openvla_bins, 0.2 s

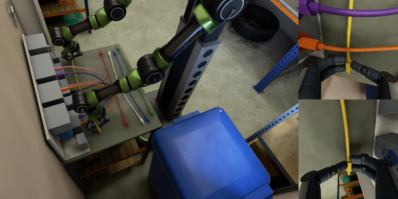R -497 -267 1346, -31 36 88, -91 15 -39, 5, tips 0 -10 126, 12 11 131, -12 12 131. L -276 154 1121, -14 72 68, 84 -28 47, 8, tips 0 13 129, 12 -12 131, -12 -12 131. Base. Camera 1084, 14 -52 -84

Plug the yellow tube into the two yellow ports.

130 129 128 127 127 127 0 128 128 128 128 128 128 128 128 128 130 129 127 129 127 130 0 128 127 127 128 129 127 128 129 127 128 128 128
